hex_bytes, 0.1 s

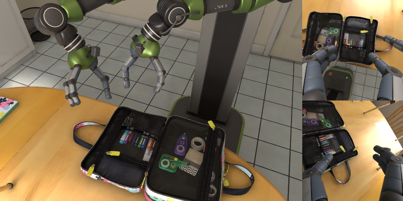R -172 495 489, 24 67 -70, -63 -45 -64, 100, tips 0 -59 145, 12 58 147, -12 58 147. L -30 506 550, -9 85 -53, -96 7 28, 80, tips 0 49 146, 12 -48 147, -12 -48 147. Camera 715, 0 72 69, 100 0 0

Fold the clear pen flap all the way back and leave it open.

7D67DE8378008008003558008008008008008008008008007DC80583C8008008005DA800800800800800800800800800
